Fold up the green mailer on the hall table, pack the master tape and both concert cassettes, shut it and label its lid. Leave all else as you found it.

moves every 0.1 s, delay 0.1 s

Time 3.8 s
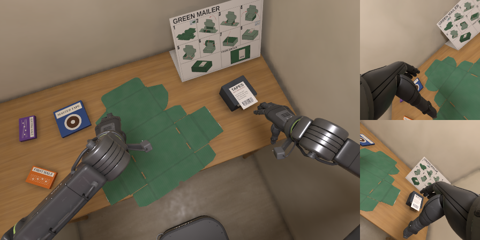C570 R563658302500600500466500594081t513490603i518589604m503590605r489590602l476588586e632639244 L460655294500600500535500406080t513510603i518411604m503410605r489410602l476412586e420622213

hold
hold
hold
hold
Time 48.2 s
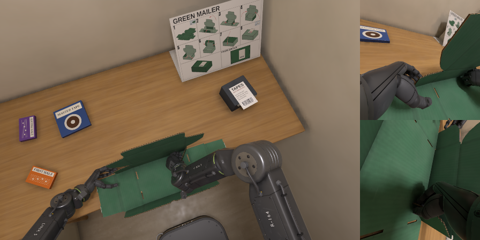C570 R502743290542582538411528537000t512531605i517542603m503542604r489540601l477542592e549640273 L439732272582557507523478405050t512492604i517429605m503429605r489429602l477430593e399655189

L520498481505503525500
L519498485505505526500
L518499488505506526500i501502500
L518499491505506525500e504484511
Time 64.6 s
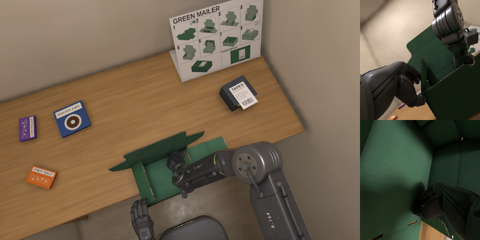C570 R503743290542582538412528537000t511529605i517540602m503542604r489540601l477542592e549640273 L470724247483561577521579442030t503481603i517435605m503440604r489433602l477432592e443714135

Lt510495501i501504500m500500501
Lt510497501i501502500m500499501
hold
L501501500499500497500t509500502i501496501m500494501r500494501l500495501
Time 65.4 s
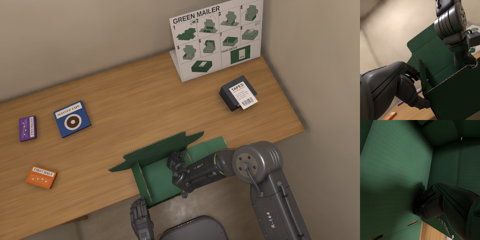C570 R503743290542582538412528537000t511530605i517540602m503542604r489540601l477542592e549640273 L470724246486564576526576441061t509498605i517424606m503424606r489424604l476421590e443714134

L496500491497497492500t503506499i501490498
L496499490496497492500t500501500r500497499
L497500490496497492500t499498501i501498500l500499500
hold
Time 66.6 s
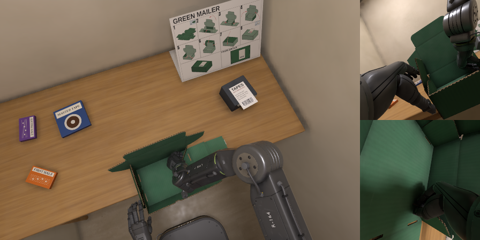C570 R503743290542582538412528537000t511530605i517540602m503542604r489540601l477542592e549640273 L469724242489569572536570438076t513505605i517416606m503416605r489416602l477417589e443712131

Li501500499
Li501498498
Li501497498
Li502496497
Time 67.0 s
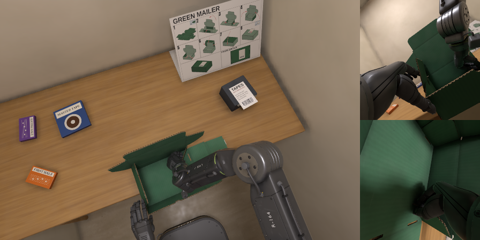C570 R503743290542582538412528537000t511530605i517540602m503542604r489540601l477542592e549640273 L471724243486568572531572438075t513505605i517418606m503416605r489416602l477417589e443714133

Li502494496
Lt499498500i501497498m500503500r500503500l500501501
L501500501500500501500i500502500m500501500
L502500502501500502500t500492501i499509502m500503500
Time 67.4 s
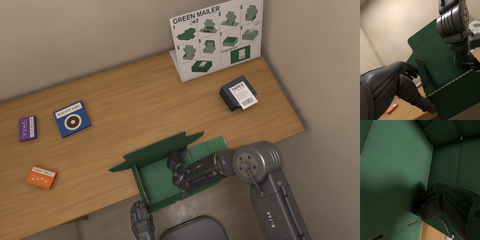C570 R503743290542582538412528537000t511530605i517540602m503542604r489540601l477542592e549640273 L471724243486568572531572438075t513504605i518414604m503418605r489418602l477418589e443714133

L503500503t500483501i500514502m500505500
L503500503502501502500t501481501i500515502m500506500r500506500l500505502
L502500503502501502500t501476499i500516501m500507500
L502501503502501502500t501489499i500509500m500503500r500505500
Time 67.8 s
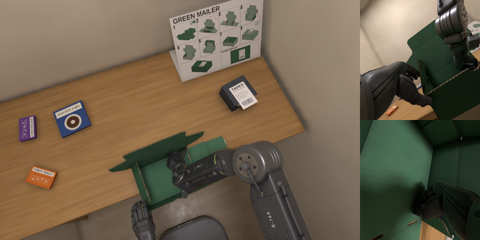C570 R503743290542582538412528537000t511530605i517540602m503542604r489540601l477542592e549640273 L471723244485567573529573439052t513489606i517425606m503423605r489422602l477421590e444714133

L502501503501500502500t500498499m500503500r500505500l500505501
L501501503501500502500t500499498i501512499m500511500r500510500l500510501
L501501504501500502500t500499498i501511499r500514500l500514500
L501501504501501502500l500509500
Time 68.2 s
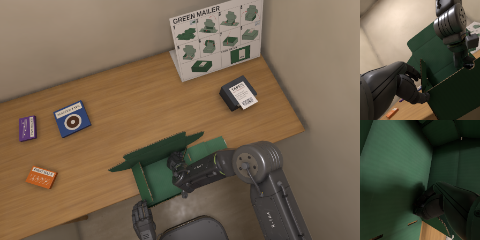C570 R503743290542582538412528537000t511530605i517540602m503542604r489540601l477542592e549640273 L471723245484565574528575440038t513482605i516431605m503432605r489431602l477431592e445715134

L501501504501501502500t500501500i501506500m500502500r500505500
L501501503502501502500t500504501i501502500m500498500r500497500l500496500
L501502503502501502500t500507501i501499500m500496500r500494500l500494500
L502502503502501502500t500506500i501498500r500494500l500494500
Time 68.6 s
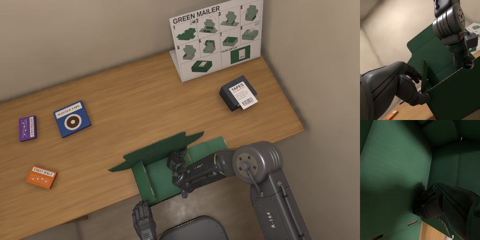C570 R503743290542582538412528537000t511530605i517540602m503542604r489540601l477542592e549640273 L472723245483563575526577441037t513484604i517434605m503435605r489437602l477435592e445715134

L502502504502501503500t500505500i501498500
L502501504t500503500i502499500
Lt500502500
hold
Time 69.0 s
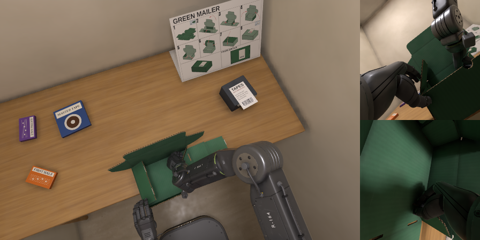C570 R503743290542582538412528537000t511530605i517540602m503542604r489540601l477542592e549640273 L472724246482561577523579443046t512491605i517432605m503432605r489432602l477430592e445715135

hold
Lt501499500
L501501502499501501500m500503500r500503500l500503500
L504502503496502504500t501492500i501504500m500502500r500505500l500506500
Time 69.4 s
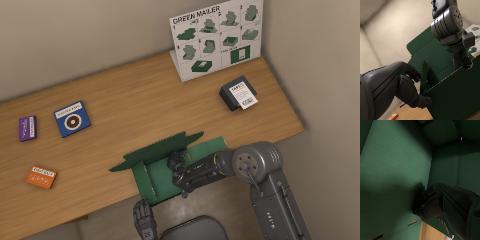C570 R503743290542582538412528537000t511530605i517540602m503542604r489540601l477542592e549640273 L472724246482561577523579443046t512491604i517432605m503433605r489433602l477431592e445715135

L507504505492503507500t500491499
L508507506489503509500
L508508506488503509500t500496500i500504500
L507509506486503510500t501496500i500506500m500503500r500501500
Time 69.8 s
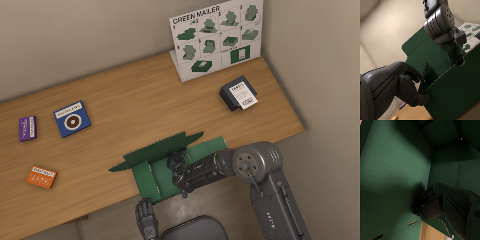C570 R503743290542582538412528537000t511530605i517540602m503542604r489540601l477542592e549640273 L474725247479566572515575435037t512484604i517434605m503434605r489437602l477436592e445716137

L506509506484503511500i500507500r500504500l500503500
L505509506483502512500t501496500m500504500l500504500
L504508505483502511500t501496499i501506499m500503499r500505500l500504500
L503506503488501508500t500496499m500503499l500503500
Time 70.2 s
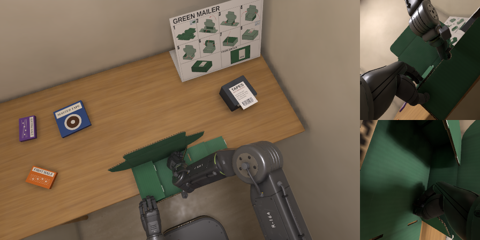C570 R503743290542582538412528537000t511530605i517540602m503542604r489540601l477542592e549640273 L475728249472574562507566425031t512481604i517438605m503438605r489440602l477439592e446718141

Lt500496500m500503500r500503500l500503500
Li500504500m500503500
hold
L500501500499500500500t501497500m500503500r500502500l500502500
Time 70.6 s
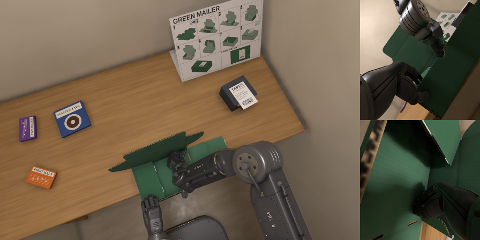C570 R503743290542582538412528537000t512530605i517540602m503542604r489540601l477542592e549640273 L476729249469577556503560420026t512478604i517441605m503439605r489444602l476442592e446719144

Li500503500m500504500r500502500
Lt501499500i500502500m500503500
Lt501500500i500501500r500501500
Lt501501500m501502499
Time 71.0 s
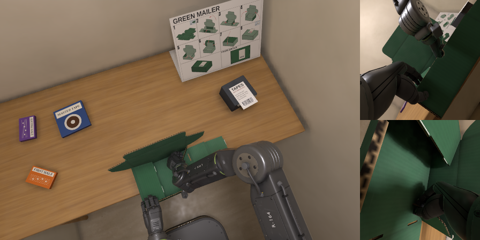C570 R503743290542582538412528537000t512530605i517540602m503542604r489540601l477542592e549640273 L476729249469577555502559419024t512478604i517442605m503440606r489445602l476444592e446719144

L500501500498500498500t501501500i500499500m501501499r500499500l500499500
L499500498496500496500t500504500i500496500m500498500r500495500l500495500
L499500497493500493500t500508500i500493500m500495500r500492500l500490500
L498499496491501492500t500508500i500493500m500494500r500490500l500489500e492498506
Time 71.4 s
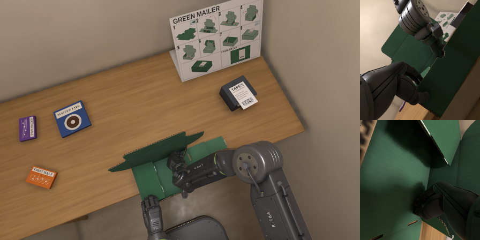C570 R503743290542582538412528537000t512530605i517540602m503542604r489540601l477542592e549640273 L476729248471580553504556417032t513482604i517438605m503437605r489440602l476439592e446719145

L497499497490505492500t500505500i500496500m500497500r500494500l501493500e483495508
L495498497489511493500t500507500i500493500m500492500r500491500l501492500
L494498498489517493500t500504500i500496500m500495500r500495500l500496500
L493498498489522494500t500505500i500496500m500494500r500495500l500496500
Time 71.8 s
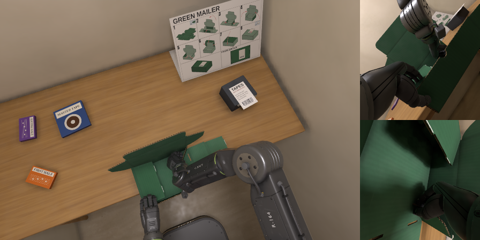C570 R503743290542582538412528537000t512530605i517540602m503542604r489540601l477542592e549640273 L475729247482587545501546411048t513490604i517430605m503429605r489430602l477428592e439716147

L492498499490524494500t500502500
L492498500490525495500i501499500r500499500
L491499500490525495500m500500501
L491499500490525496500i501501500m500502501l500501500
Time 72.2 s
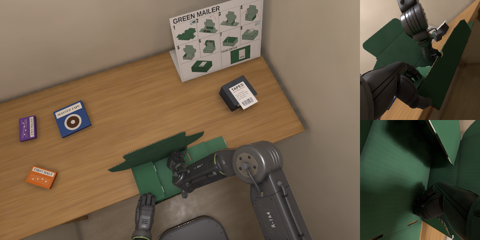C570 R503743290542582538412528537000t512530605i517540602m503542604r489540601l477542592e549640273 L474728247496592539482538409052t513492604i518428605m503426605r489428602l477426592e426709150

L491499501491525497500t500498500i500501500m500500501r500501500
L492500503493526497500t500493500i499503500m500502500
L492501505495526498500t501488500i499505500m500504500
L492502507496526498500t501487499i500507500m500505500
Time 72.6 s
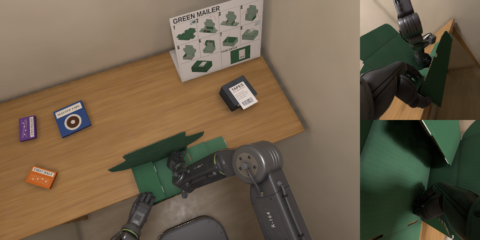C570 R503743290542582538412528537000t511530605i517540602m503542604r489540601l477542592e549640273 L472728247510595529455531416045t513486604i517431605m503426605r489429602l477428592e409693157

L492502508496526498500t500505500i500499500r500501500
L493501508496526498500t499509500m501504500
L493502510497526499500t497510500i500496500m501504500
L494502510498526499500t499504500i500499500
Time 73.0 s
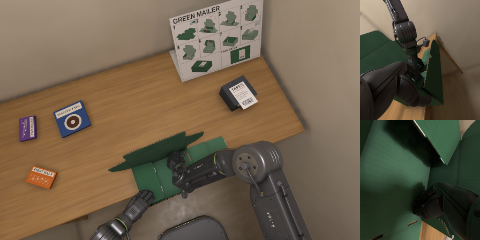C570 R503743290542582538412528537000t512530605i517540602m503542604r489540601l477542592e549640273 L470729249519596521433528431048t513491604i517430605m504430605r489430602l477428592e403683165

L495502510498526500500t500501500m500503500
L496502510499526500500t500499500
L498504509498523501500t500494500i500505500m499500500r500505500l500504500
L500506508497518503500
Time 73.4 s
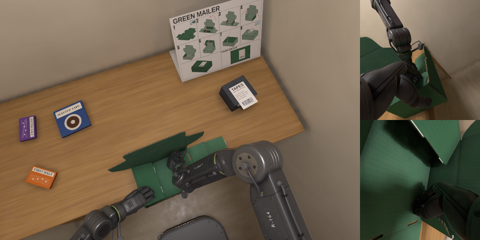C570 R503743290542582538412528537000t512530605i517540602m503542604r489540601l477542592e549640273 L469729251523596515418527449048t513492604i517430605m504431605r489430602l477428592e402681171

L502509507496512506500t500495500i500505500
L501511507496508508500t500497500i500502500m500502500r500501500l500504499
L500512506496506509500t500495500i500502500r500501500
L500513505496504509500m500502500r500501500
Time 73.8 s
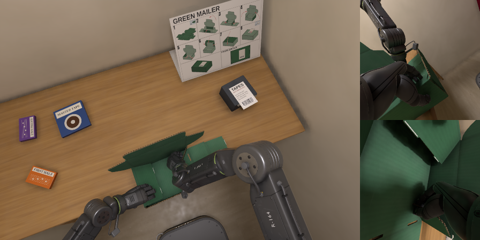C570 R503743290542582538412528537000t512530605i517540602m503542604r489540601l477542592e549640273 L469731253520598509411522461041t513486604i518434605m503431605r489434602l477434592e404682178

L499512503497502508500t500494499i500505500m500504500l500503500
Lt500495499i500506500m500504500r500501500l500503500
Lt500495499m500504500r500501500l500504500
Lt500495499i500505499r500501500
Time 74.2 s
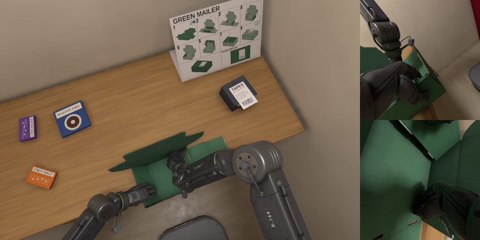C570 R503743290542582538412528537000t512530605i517540602m503542604r489540601l477542592e549640273 L469734254513599505408514463033t513482604i518436605m503435605r489435602l477437591e405683182

Lt500495499i500505499m500503500r500502500l500502500
Lt500496500i499504500m500502500l500502500
Lt500498500i499502500m500501500
Lt499500500
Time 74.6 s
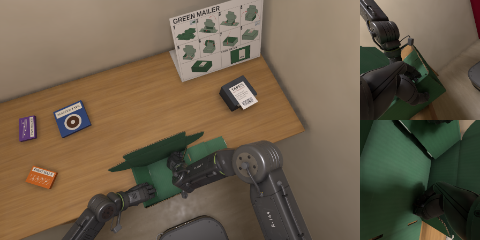C570 R503743290542582538412528537000t512530605i517540602m503542604r489540601l477542592e549640273 L469734254512599505408513463032t513482604i518437605m503437605r489437602l477441591e405683182

L500503501t500495499i500504499r500501500
L499506501499499503500t501488498i500507499m500503500r500502499
L498509500498499506500t501486497i500508499m500503499r500503499
L497512500497500508500t501486497i500508499m500504499l500501500
L497512499497500507500t500486496i499509498m500505499l500502500
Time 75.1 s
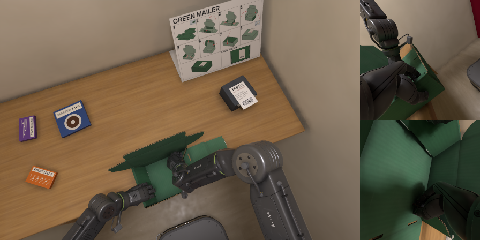C570 R503743290542582538412528537000t512530605i517540602m503542604r489540601l477542592e549640273 L468736254508600503408509462023t513477603i518442605m503440604r489440601l477441591e406683183

L497508500499500502500t501486496i499508498r500501500l500503500
L498505499501500496500t500486496i500508498m500504499
L497504499503500493500t501486496i500509498r500501500
L497503499504500491500t501485496i500511498m500505499r500502500e498501490
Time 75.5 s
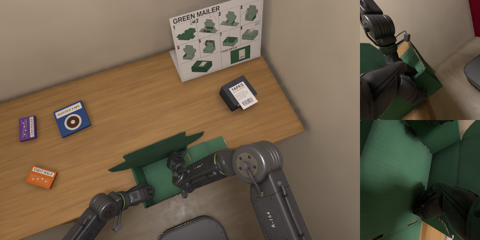C570 R503743290542582538412528537000t512530605i517540602m503542604r489540601l477542592e549640273 L467737254509600503408510462019t513473603i518442605m503442604r489441601l477444591e405683182

L497502499504500491500t501484495i499512497l500501500
L498502499504499491500i499514496m500507498l500502500
Lt501482494i499515496m500508498r500502500l500501500
hold
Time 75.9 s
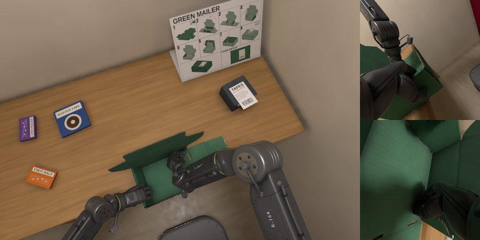C570 R503743290542582538412528537000t512530605i517540602m503542604r489540601l477542592e549640273 L467737253518598507409519463017t513472603i517443605m503442605r489442602l476444592e405683180

Lt502480492i500516495m501508497r501503500l501502500
hold
L500502500500500500500t502479492i500517495r500504499
L500502500t502478491i499517494m500509497r500504499
Lt502477490i499518494
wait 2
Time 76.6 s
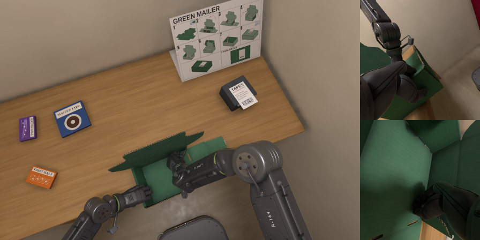C570 R503743290542582538412528537000t512530605i517540602m503542604r489540601l477542592e549640273 L467737253519598508410521463016t513472603i518443605m503443605r489443602l477444592e405683179

L499501500501500496500
L498500499503500493500
L497499498504500490500
L497498498505500489500
hold
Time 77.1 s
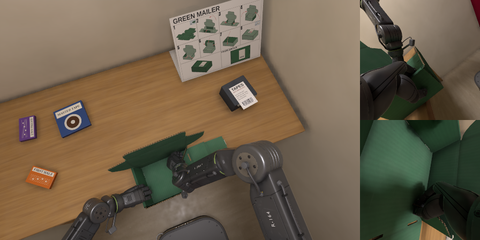C570 R503743290542582538412528537000t512530605i517540602m503542604r489540601l477542592e549640273 L466736253525596509411526464015t513472603i518444605m503443605r490443602l477444592e405684177

L499497499502499495500
Lt502477491i499518493m500510496r500504499l500503499
L500498500
hold
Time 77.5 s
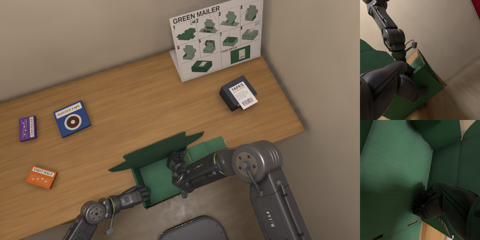C570 R502743290542582538412528537000t512530605i517540602m503542604r489540601l477542591e549640273 L466736253531594512413534464010t513470602i518447605m503446604r490445602l477444592e405686175

hold
Lt502478490i499512496m501505499r500502500l501502500
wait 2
Lt502476489i500513495m500506498r500502500l500502500
L501499500500500500500
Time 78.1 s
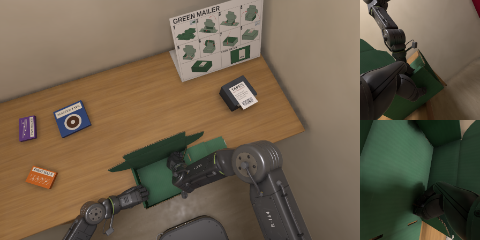C570 R502743290542582538412528537000t512530605i517540602m503542604r489540601l477542591e549640273 L466736253531594512413534464005t513469603i517452604m504451604r490449601l477446591e405686175

L502503501495501504500
L503508502490501509500
L503512503485501513500r500503499l500503500
L504516503483501515500
L504520503482501516500
